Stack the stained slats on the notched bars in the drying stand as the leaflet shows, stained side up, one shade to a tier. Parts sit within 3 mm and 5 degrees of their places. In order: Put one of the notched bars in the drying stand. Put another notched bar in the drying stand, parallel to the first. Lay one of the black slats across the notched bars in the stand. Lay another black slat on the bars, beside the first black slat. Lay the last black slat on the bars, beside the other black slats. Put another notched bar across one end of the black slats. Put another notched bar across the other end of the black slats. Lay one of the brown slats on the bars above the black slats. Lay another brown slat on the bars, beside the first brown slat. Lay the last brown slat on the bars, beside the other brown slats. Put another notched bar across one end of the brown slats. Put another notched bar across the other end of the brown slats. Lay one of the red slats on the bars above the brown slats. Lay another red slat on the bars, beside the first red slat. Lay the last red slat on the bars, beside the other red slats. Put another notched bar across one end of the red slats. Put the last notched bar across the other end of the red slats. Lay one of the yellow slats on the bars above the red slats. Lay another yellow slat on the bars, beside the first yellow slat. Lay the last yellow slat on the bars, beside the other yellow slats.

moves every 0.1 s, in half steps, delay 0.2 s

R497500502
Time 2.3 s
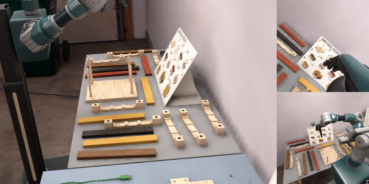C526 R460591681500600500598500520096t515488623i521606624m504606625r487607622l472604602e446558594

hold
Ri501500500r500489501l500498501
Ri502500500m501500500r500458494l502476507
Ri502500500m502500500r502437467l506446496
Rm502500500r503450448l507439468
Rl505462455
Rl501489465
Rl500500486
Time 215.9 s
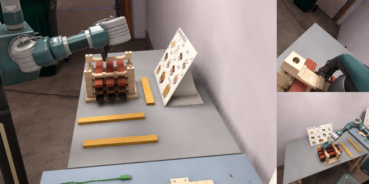C526 R443652668501600503493497600022t514529623i523566625m506566625r490543556l478541551e470586565

R496514501
R496510501
hold
hold
Rt503524491i499487496m498488495
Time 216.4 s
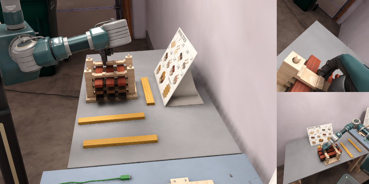C526 R443658668501600503493497600022t514529623i523566625m507566624r490543556l478541551e470589566

R496500501t501508498i500496499m499496499
R497498499t500499500i500501500m501500500
R497498499t500499500m501501500
R497496499t500499500i499502500m501502500
R497490499t500498500i500502500
R496472498t500493500i500506500m500505500r500499501l500499501
R497450492t501489500i500510500m499509500r500500503l501498503
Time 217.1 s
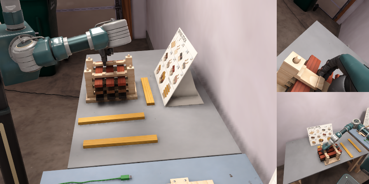C526 R443657668501600503493497600027t514527624i523569625m508569625r490543556l478541551e470588566

R502436467i500508500r500499504l501498505
R506434439i501503500m499504500r500497505l500500504e500466431
R506454415498498501500t500498501i501500500r500498506l500500503e500474412
R507478402e498492398
R509502396r500501503l500500502e495510393
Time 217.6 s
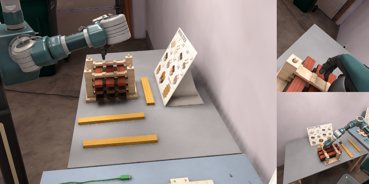C526 R444643658501600503493497600047t515516624i524578625m507578625r490541561l478540556e470582557

R509516396r500500502e489518392
R507526397l500500502
R508530399498498501500
R508534399
R506536400
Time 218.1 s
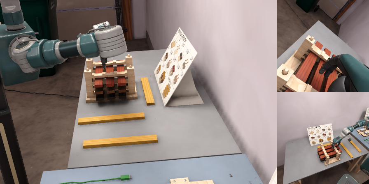C526 R447646630501600503492497600047t515515625i524578625m507578625r490540566l478540559e467584528

R506540400e448534398
R507542402496498501500
R508544406
R506550407
R507556409
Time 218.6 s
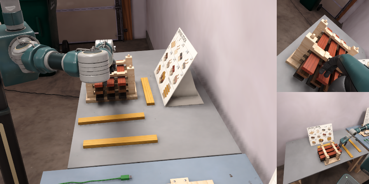C526 R451656603500600502491498600047t515515625i524578625m507578625r490540566l478540559e455594500

R506560415
R504564430
R503566450498498501500
R501556473
R500540488
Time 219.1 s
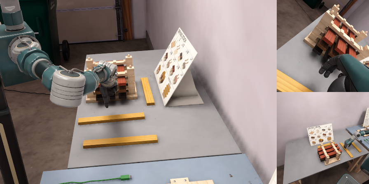C526 R453672581500600502490498600047t515515625i524578625m507578625r490540566l478540559e437603481

R498522497499500498500
hold
hold
hold
hold
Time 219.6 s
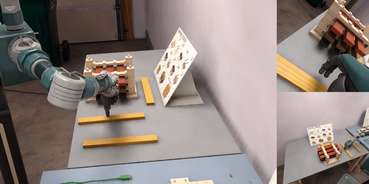C526 R453680578500600501490499599047t515515625i524578625m507578625r490540566l478540559e436604480

Rt500497500i499504501m499496499
Rt500489501i496514502m498480488
Rt500480500i495522500m499468468
Rt501477498i494521497m501474458
Rt501483498i495514497m501487468
hold
Rm500498493
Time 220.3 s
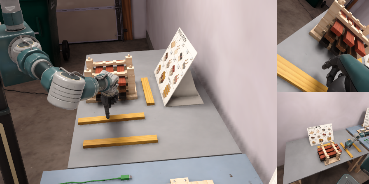C526 R453680578500600501490499599061t515497625i519599626m505546594r490540566l478540559e436604480

Ri499500500m500500495
hold
hold
R515490505t500508501i500497501
R538482506t500513502i500492502
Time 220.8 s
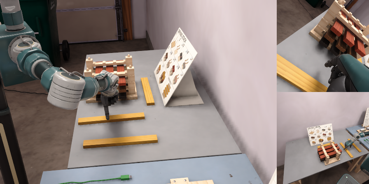C526 R453680578500600501490499599072t516488623i515606624m506543575r490540566l478540559e436604480

R566486509t500515501i500489502
R587496512t500512500i500487501e541490530
R597500513t500510500i500489500e548488538
R597502513t499505500i500491500e545492543
R590502510t500507500i500491500e541498540
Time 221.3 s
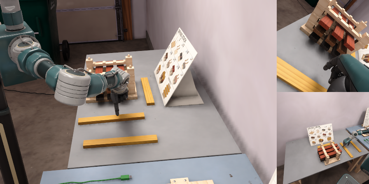C526 R467678580499600501490499599050t516504625i515593626m506543575r490540566l478540559e441603485

R578504509t500510499i500494500m500500499r500500499l501500500e536500536
R553508508t500500499i500501500r500500501
R529512505t499500500i500498500r500500501
R510508501t500510499i501487498m500500499r500500499l500500499
R500502500t500501500i500500499m500500501r500500499l500499500
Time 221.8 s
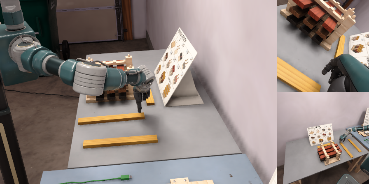C526 R489679583499600501490499599033t515515624i515582626m506544574r490540566l479540559e452602495

Rt500498500i499502500
Rm500500501r500500501
Ri500501500
Rt500496501i501504501m500500504
Rt500489501i503512501m499505522
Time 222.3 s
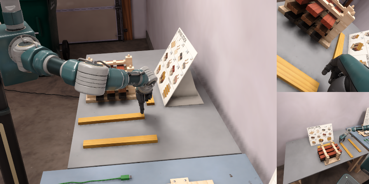C526 R491680583499600501490499599033t515514624i515580625m506543575r490540566l479539559e453603496

Rt500481500i505519500m499528543
Rt500479498i505517498m500552543
Ri505512498m501551526
Ri504507498m501536507
Ri503503499m501517500
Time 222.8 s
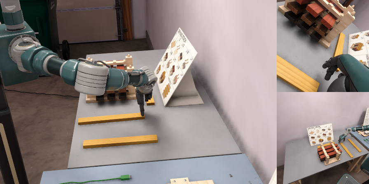C526 R491680583500600501490499599083t515492624i520601625m505580623r490540566l479539559e453603496

Ri501501500
Rm500503500
hold
hold
hold
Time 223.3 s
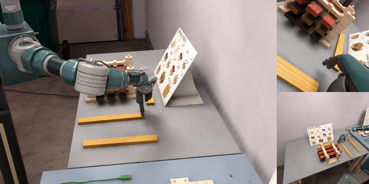C526 R491680583500600501490499599096t515488623i524606624m506606625r490540566l479539559e453603496

R481490500t500510501i500495501m500494500
R460482497t500516501i500489501m500489500
R431484493t500515501i500488501m500488500
R407492489t500512500i500489500m500488500
R397496489t500513500i500489500m500488500
R398500490t500507500i500489500m500488500
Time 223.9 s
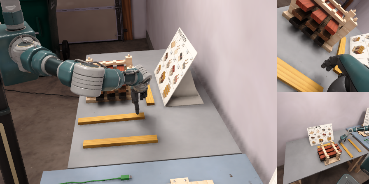C526 R483678582500600501490499599078t515503624i524595626m506596625r490540566l479539559e449602491

R405502493t500506500i500489500m500489500
R417502494t501505500i500499500m500499500r500500499
R440508496498500501500t501518498i500495500m500495499r500500498l500501498
R465512497t500501500i500498500m500497500r499500500l500500501
R483508499t500508499i500491499m500492499r500500499l500501500
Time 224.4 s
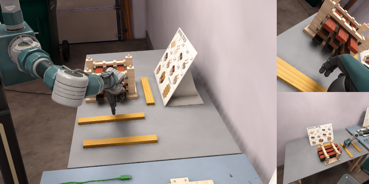C526 R458678579500600501490499599051t515515624i523580626m506580625r490540566l479539559e437604481

Rt500492501i500499500m500499501r500500501l500500501
Ri500501500m500501500
hold
R498502501m500501500
R504514502
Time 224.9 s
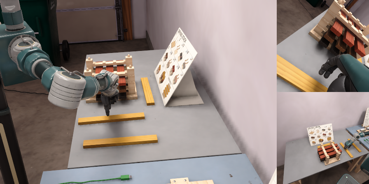C526 R453680578500600500490500599043t515519624i524576626m506577625r490540566l478539559e436604480

R508526502
R507532503
R502532503
R500528500
R497522499
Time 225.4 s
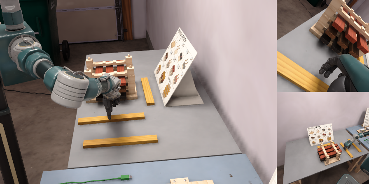C526 R455685578499600500490500599047t515516625i524577626m506578625r490540566l478539559e438605482

hold
hold
R497500502
hold
Rt500504500i500497500m500497500
Rt500506500i500491500m500492500
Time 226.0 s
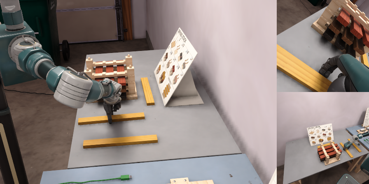C526 R455689578500600500490500599047t515516625i524577626m506578625r490540566l478539559e440606484

Ri500495500m500493500
Rt500505500i500494500m500495500
Rt500501500i500498500m500499500
Rt501515497i499492498m500494498r500500499l501500499
Rt502528491i498486496m500487495r500500497l501500497
Rt503537486i498482494m499483493
R498494501r500500497l501500497
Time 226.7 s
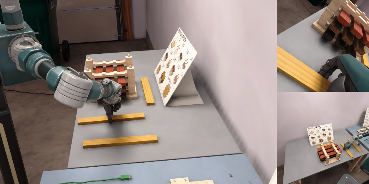C526 R455689578500600500490500599035t515521625i524571626m506571625r490540566l479539559e440606484

R499474503500502500500i498480494m499482493r500500497l501500498
R498448504500506500500l500500498
R500420507500516500500t503533488i498481495m500483494r500500497l500500498
R503404512500526500500t503530489i498482495m500484494l500500498
R510400522500532500500t503528491i499484496m500485495r500501497l500501498
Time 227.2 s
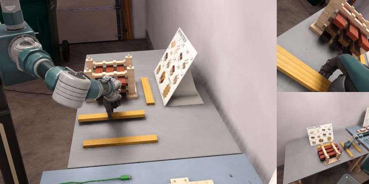C526 R455684579499600501492499600032t515524624i523570625m506570625r490540561l479539555e438605482

R516404532500536500500t502526492i499485496m500486495l500501498
R523412542500536500500t502525493i499486497m499487496
R527424552500536500500t502523493i498487497m499488496r499501499l500501499e540474531
R532438560500536500500t502522494m499489496e555464548
R537450564500538500500i499488497r500501499l500501499
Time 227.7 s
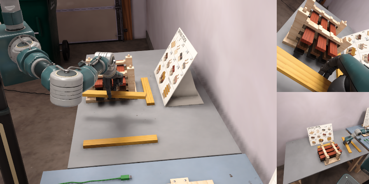C526 R459659585500600501521499598032t515523624i524570625m507570625r490541558l479540552e437602481

R538464569500538500500r500501499
R538474573500536500500t502524493i499487496m500488496
R534480578500536500500t503525493r500502499
R527480581500538500500t503527492i498486496m499487496
R512480581501538497500t503529491i498485496m499486495e548464595
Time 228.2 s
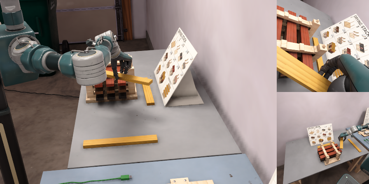C526 R470647602500600501553500585033t515522624i524570625m506570625r490542556l478542551e454592498

R498478580501536497500
R479478581500536500500
R462478577500536500500
R445478569500536500500
R432480561500538500500e505464617
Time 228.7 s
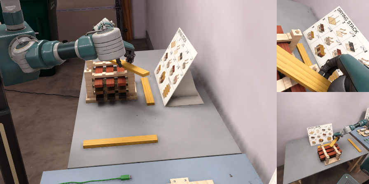C526 R472641624500600501579499562032t515523624i524570625m506570625r490543556l478542551e467584526

R422482556500538500500e495462620
R418486554499536498500e488470620
R414496554500536500500e478482627
R412508553500534500500e471490624
R426528544500530500500t503528491i498486496m499487495
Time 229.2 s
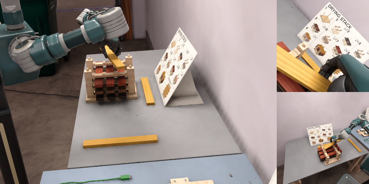C526 R454637641500600501595499532032t515523624i524570625m506570625r490543556l478542551e468575559

R445546533500524500500
R470548517
R487538506
R494522499
R497506499500500500500t503529491i499484496m500486495
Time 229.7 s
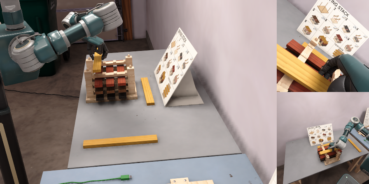C526 R438645651501600501600499508032t516523624i523570625m506570625r490543556l478542551e462577584

hold
hold
R498506501498500501500t503528491i498486496m499487495
R498514501t503527492m499488496
R498522501
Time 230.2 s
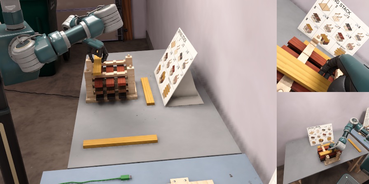C526 R437648651501600501600499508032t516523624i524569625m506570625r490543556l478542551e462579585

R498524501t502526493m500488496
R497520499
R497516499i499487497
R497512499e498500504
R498508501e496500505
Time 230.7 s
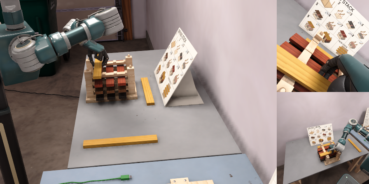C526 R438653651500600500600500508033t516522625i524569625m506570625r490543556l478542551e462582586

Rt502525493m500489496
hold
R497502499498500501500t502523493i498488497
hold
Rt502524493
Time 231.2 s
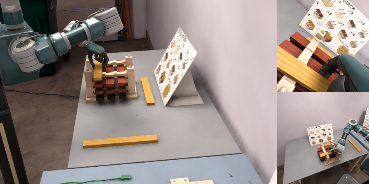C526 R438655651500600500600500508033t516522625i524570626m507570625r490543556l478542551e462582587

Rt502519495i499490497m499491497
R497500499t500507499i500497499m500497499
Rt500499500i500501500m500501500
R498498501t500499500i500501500m500501500
R498496501t500498500i500502500m500502500
Rt500498500i500502500m500502500
R497490499t500495500i500506500m500505500r500499501l500499501
R499470498500498500500m500505500r500499502
R506450494500496500500t500497500r500498506l501498505
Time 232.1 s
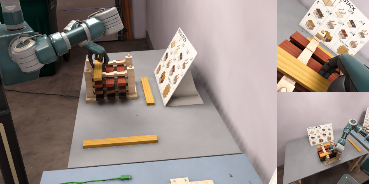C526 R438655651500600500600500508039t516519625i524572625m507572625r490543556l478542551e462582587

R526436474500486500500r500499504
R545436452500476500500r500499506
R563460432502470499500t500501500r500499505l500500502e530480370
R572488424502468499500l500500502e527500355
R576510422500466500500e520522348
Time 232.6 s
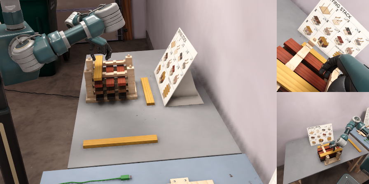C526 R443642646500600500598501518048t515515625i524578625m507577625r490541561l479539556e465576574

R574522423500464500500l500500502e507536350
R569530423500464500500r500500501e495544350
R566532421500462500500l500500502e480548353
R559534418500462500500e466546360
R552536416500462500500e454544368
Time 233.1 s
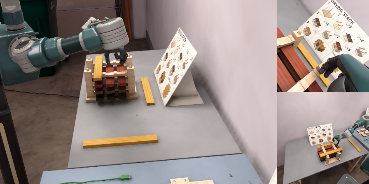C526 R464644625500600500588500548047t516516625i524578625m507577625r490540566l478539558e468581534

R543536412502462499500e442542375
R535536408502462499500
R526536404501462497500
R515538402499460498500
R502536401500460500500
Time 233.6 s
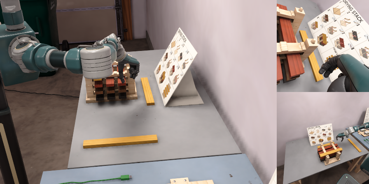C526 R478654601499600501565500576047t516516625i524578625m507577625r490540566l478539560e455593500

R492536400500462500500
R482536399502462499500
R475536399500462500500
R469534398499462498500
R466532400499462498500
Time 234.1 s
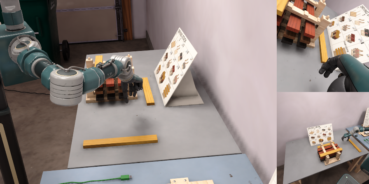C526 R479664574499600501534499594047t516516625i524578625m507577625r490540566l478539560e433602479

R463534403500464500500e426524472
R464534404498468501500e433526477
R467532409499474498500
R470530422497478499500
R478526445498488501500
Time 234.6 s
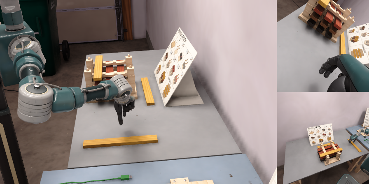C526 R470673546500600501502499600047t516516625i524578625m507577625r490540566l478539560e412609469

R488522467498496501500
R494512487
hold
hold
hold
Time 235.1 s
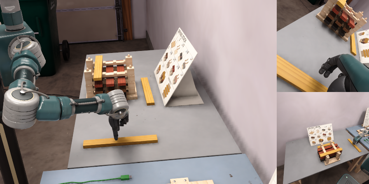C526 R466680533500600501493499600047t516516625i524578625m507577625r490540566l478539560e404611467

R498500501
R503506501
R508518502
R509528503
R507532503
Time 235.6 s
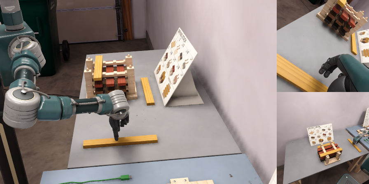C526 R466681533500600501493499600047t516516625i524578625m507577625r490540566l478539560e405610467

R501530502
R498526501
R498518501
hold
hold
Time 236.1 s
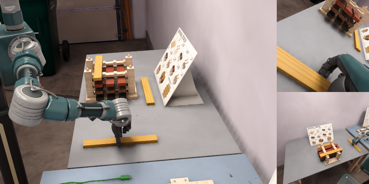C526 R468689533499600501493499600047t516516625i524578625m507577625r490540566l478539560e409609468

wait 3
R499498503
hold
hold
R498498501
hold
Rt499503500i500497500m500497500
Rt499509500i500492500m500492500
Rt500504500i500498500m499498500
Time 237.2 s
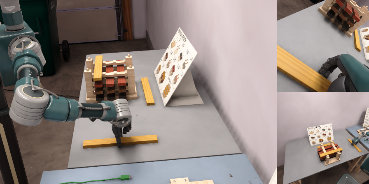C526 R468689533500600501493499600047t516516625i524578625m507577625r490540566l478539560e410609469

Rt501515497i499493499m499493498r500500498l501500498
Rt502527492i498488497m499488496r500500497
Rt504535487i498482495m500483494l501500497
R498494501t503532488r500500497
R498474501t503533487i498481495m499482494r500500497l501500497
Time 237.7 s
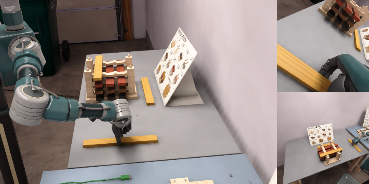C526 R468689533499600501493499600033t515525624i523572625m506572625r490540564l479539558e410609469

R498450504500502500500i498481495
R499424510500512500500r500500497l500500498
R500406519500522500500l500500498
R503400529500526500500r499500497l500500498
R505404540500528500500e493504500
